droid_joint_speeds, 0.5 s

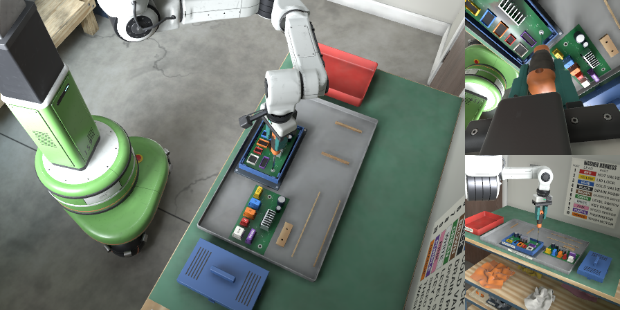R joints -38 82 87 110 -82 -96 -115, 728 -119 208, 2 2 -100, 70 -71 0, 31. Torso joints 508. Base. Camera 770 -750 1187, -13 49 -86, 97 24 -1

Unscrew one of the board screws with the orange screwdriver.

[-0.07, 0.05, 0.07, 0.04, -0.04, 0.13, 2.14, 1.00, 0.007, 0.000, 0.000, 0.000]
